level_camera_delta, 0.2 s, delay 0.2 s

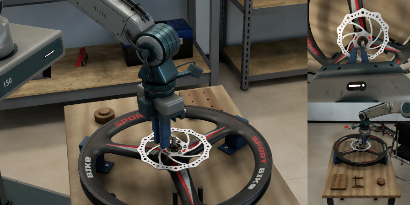R -11 629 922, 0 100 0, 55 0 -84, 12. Camera 745, -2 50 86, 100 5 0

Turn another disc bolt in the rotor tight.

R501506499500500500500
